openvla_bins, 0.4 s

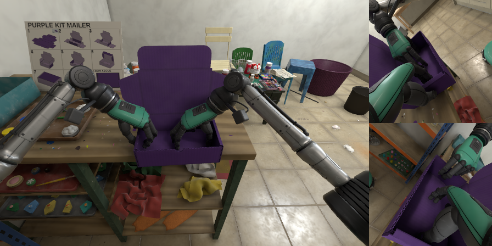R 25 64 535, -2 77 64, -100 3 -7, 81, tips 14 -3 124, 24 94 126, 5 93 125, -10 40 65, -21 39 59. L -133 59 502, -3 76 65, -100 2 -7, 10, tips 15 -40 124, 23 -64 124, 6 -65 123, -10 -44 55, -22 -42 51. Base. Head -2 26. Camera 1205, 1 -77 -64

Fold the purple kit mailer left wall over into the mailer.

127 122 126 130 128 129 207 128 128 128 128 128 128 128 129 128 128 128 128 128 128 128 127 118 122 132 127 130 0 128 128 128 128 127 128 128 128 128 128 128 128 128 128 128 128 128 128 128 128
